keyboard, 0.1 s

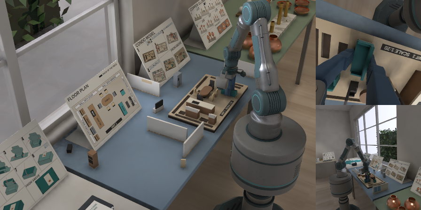R 380 1419 2089, -1 100 -6, -50 -6 -86, 37. Base. Camera 1463, 0 58 81, 100 1 0

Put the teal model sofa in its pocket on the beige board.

> a1 f1 w1 x6
